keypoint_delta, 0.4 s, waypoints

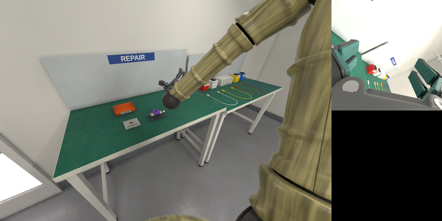R 60 213 679, 15 -14 98, 63 -75 -20, 112. Camera 1305, 0 55 83, 100 0 0

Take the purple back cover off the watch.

R472502481487557479550610509
